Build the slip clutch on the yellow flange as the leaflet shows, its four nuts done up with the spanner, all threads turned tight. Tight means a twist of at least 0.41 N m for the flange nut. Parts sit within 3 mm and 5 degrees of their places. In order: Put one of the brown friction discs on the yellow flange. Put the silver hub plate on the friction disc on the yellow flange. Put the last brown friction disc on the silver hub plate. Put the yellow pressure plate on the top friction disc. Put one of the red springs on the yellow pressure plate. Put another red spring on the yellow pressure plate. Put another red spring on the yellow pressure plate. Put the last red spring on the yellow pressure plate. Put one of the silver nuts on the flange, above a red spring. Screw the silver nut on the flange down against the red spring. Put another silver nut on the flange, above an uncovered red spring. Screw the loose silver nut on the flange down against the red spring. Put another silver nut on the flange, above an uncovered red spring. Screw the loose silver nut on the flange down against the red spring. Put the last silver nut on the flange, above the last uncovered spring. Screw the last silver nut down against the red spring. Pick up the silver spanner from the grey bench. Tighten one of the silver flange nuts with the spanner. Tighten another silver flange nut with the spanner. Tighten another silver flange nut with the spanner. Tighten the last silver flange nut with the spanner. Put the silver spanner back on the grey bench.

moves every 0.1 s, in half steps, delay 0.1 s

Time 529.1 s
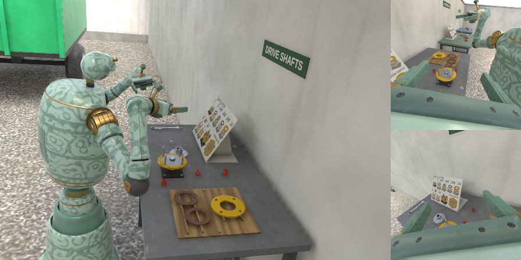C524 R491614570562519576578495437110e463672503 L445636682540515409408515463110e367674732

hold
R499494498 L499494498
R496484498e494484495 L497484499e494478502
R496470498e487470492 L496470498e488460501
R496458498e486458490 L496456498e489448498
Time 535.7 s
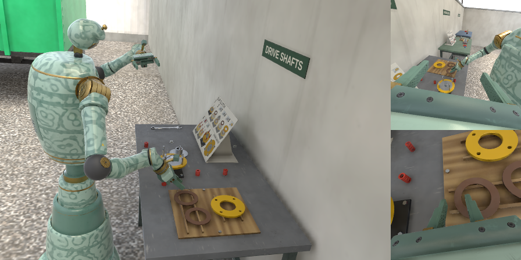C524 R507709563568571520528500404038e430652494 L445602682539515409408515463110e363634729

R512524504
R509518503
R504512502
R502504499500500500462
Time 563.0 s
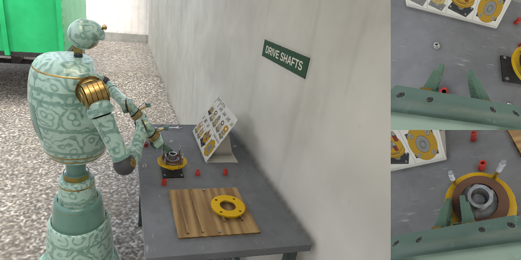C524 R489702626568571519526501403023e443677545 L459696675570571511516499401049e372644721

hold
R499498498
R500472500
R500442500
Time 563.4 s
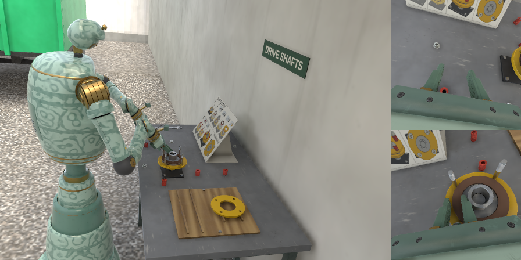C524 R489702626568571519526501403023e442677545 L459696675570571511516499401049e372644721

R500428500
R502428499
R512440489498500501500
R523456474498500504535
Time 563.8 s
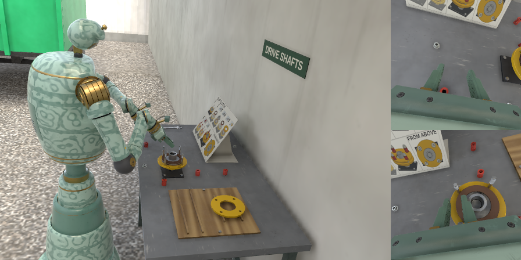C524 R489688626567571520526502404023e442678550 L459696675570571511516499401049e372644721

R539470451497500507500
R555480428497500507500
R565492414497498509500
R569504406497498509500
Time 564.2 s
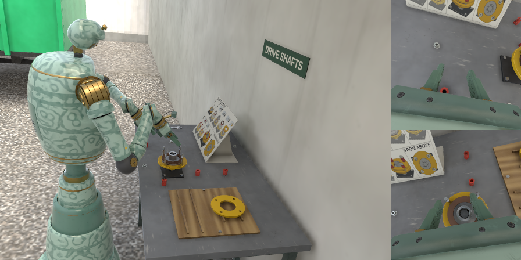C524 R498680616564574518526501404058e445676546 L459696675570571511516499401049e372644721

R567512403498500511500e522462412
R566516401496498512500e514460418
R565520404496498512500e511458424
R565522407496498512500e511458434
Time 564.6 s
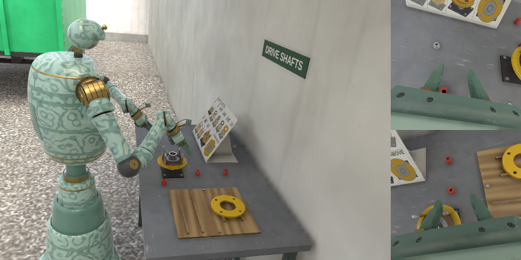C524 R513683596557580518528501404058e451668527 L459696675570571511516499401049e372644721

R565526407496500512500e508462448
R567528407495500511500e507466461
R570532411495502511500e512472475
R570534415495502511500e518478490
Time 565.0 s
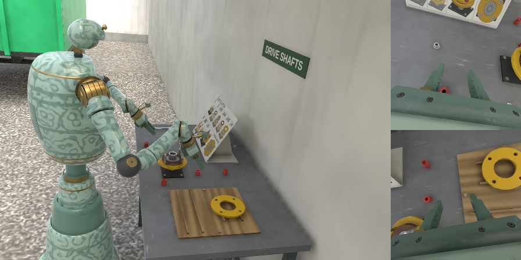C524 R528688576550585516529501404058e453659515 L459696675570571511516499401049e372644721

R572536421496504512500e525482505
R572536431496504512500e532486519
R558534450495502511500
R540528470497502509500
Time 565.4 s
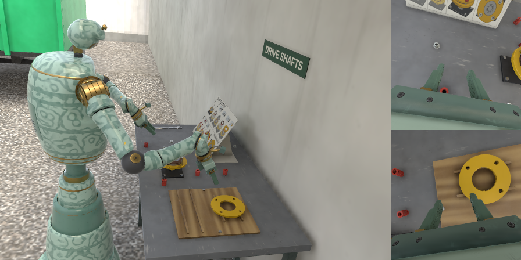C524 R544696559542590513527501404058e458655516 L459696675570571511516499401049e372644721

R520516486
R506504498498500501500
R498500501
hold
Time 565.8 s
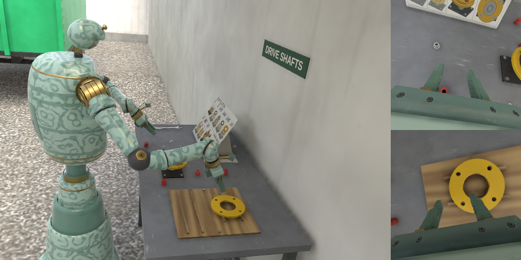C524 R549700554537592511526501403058e462654520 L459696675570571511516499401049e372644721

hold
hold
R511520502
R521540502
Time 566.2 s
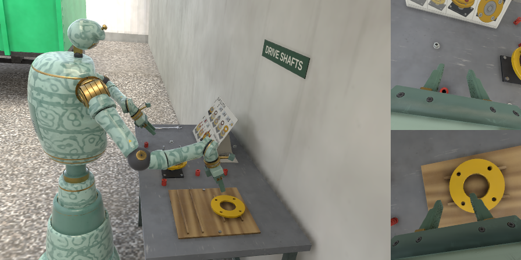C524 R550700554538592511526501403058e462654520 L459696675570571511516499401049e372644721

R522550504
R519552504
R513546501499502498500
R508536502
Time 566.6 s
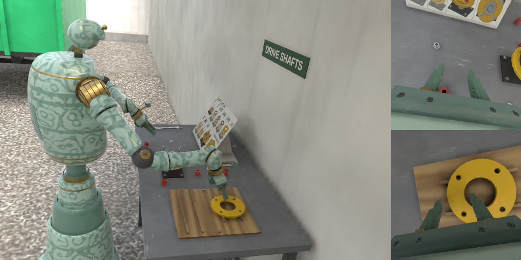C524 R554711555537592511526501403058e465656526 L459696675570571511516499401049e372644721

R506528501
R504520502
R501510502
R500502500500500500460
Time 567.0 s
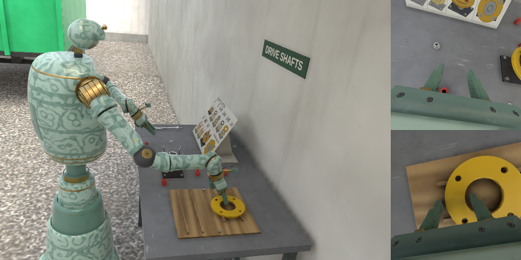C524 R555717556538592510525501403058e466656530 L459696675570571511516499401049e372644721

R499500498500500500460
R499500498500500500460
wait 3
R499478498
R498456501
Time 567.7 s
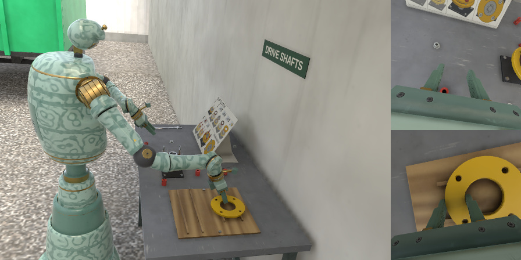C524 R556717556538592511525501403040e466656530 L459696675570571511516499401049e372644721

R495436506
R481428515
R464424532499496498500e486500476
R445424547499494498500
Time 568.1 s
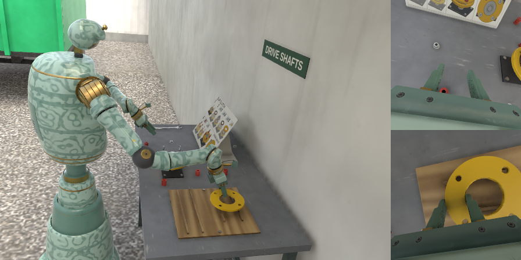C524 R553707557537592511524502403040e465655526 L460696675570571511516499401049e372644721

R433426558498490501500
R427430563498486504500
R423434568498484504500
R421438569498482504500
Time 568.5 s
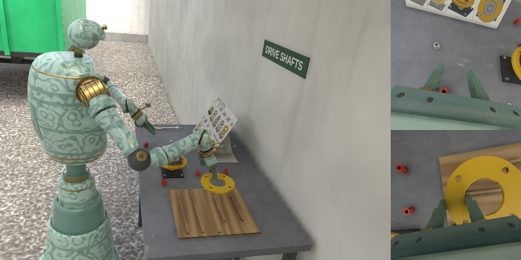C524 R539693568534593512530502405040e462655521 L460696675570571511516499401049e372644721

R418442568496480505500e509494506
R417444569496480505500
R416446572495482503500
R415452571497484502500
